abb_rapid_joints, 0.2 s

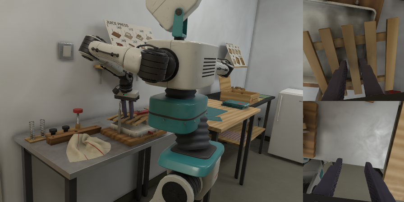R joints 118 106 -91 134 -77 113 -139, 235 -419 237, 0 0 -100, -17 -98 0, 50. L joints 99 -6 -114 86 -80 51 5, 395 -150 74, 3 -26 -97, 99 12 0, 27. Torso joints 360. Base. Camera -313 898 450, 47 -86 -21, -87 -49 7
T_ROB_R: MoveAbsJ [117.6,106.0,-91.2,134.3,-76.8,113.4,-138.9], vmax, fine, tool0;
T_ROB_R: g_MoveTo 49.7;
T_ROB_L: MoveAbsJ [98.6,-5.9,-114.0,85.6,-80.1,51.3,4.9], vmax, fine, tool0;
T_ROB_L: g_MoveTo 27.1;
Set_torso [359.7];
Set_base [0.0,0.0,0.0];

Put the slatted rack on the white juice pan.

T_ROB_L: g_MoveTo 0.0;
